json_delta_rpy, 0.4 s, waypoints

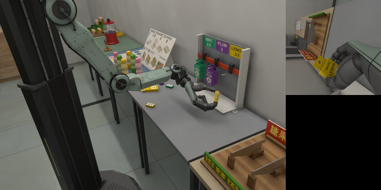R 606 369 110, 98 16 -9, 6 -73 -68, 51, tips 20 19 149, 31 89 150, 8 89 150, -13 52 68. Base. Camera 808 -652 715, -45 75 -48, 88 47 -10

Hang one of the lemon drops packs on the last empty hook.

{"arm": {"position": {"x": -2.2, "y": 39.9, "z": 15.5}, "rotation": {"roll": -19.0, "pitch": -10.3, "yaw": 22.7}, "grip": 0.32, "thumb": {"thumb_x": 0.2, "thumb_y": 10.3, "thumb_z": -1.1}, "index": {"index_x": -0.3, "index_y": -5.5, "index_z": -0.8}, "middle": {"middle_x": -0.3, "middle_y": -5.5, "middle_z": -1.2}, "ring": {"ring_x": 0.0, "ring_y": 0.1, "ring_z": 0.0}}}
